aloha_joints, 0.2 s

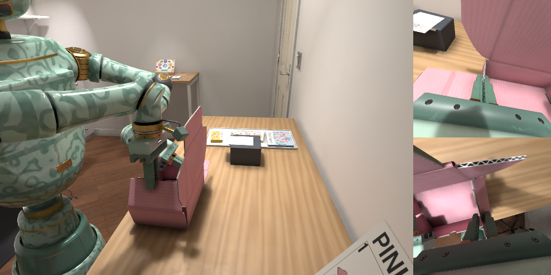R joints 97 19 -94 86 124 -111 97, 511 -87 132, 1 -11 -99, 10 -99 11, 14. L joints 79 31 -111 114 33 -102 142, 529 123 50, 87 6 -49, 7 -100 0, 2. Torso joints 331. Base. Camera 790 -547 474, -26 88 -40, 96 28 -3
[1.376, 0.535, -1.937, 1.988, 0.571, -1.780, 2.472, 0.02, 1.695, 0.335, -1.642, 1.495, 2.159, -1.944, 1.695, 0.13, 0.331, 0.000, 0.000, 0.000]

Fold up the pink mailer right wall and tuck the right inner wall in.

[1.363, 0.529, -1.958, 1.967, 0.521, -1.761, 2.484, 0.00, 1.667, 0.429, -1.583, 1.541, 2.141, -1.895, 1.623, 0.13, 0.331, 0.000, 0.000, 0.000]
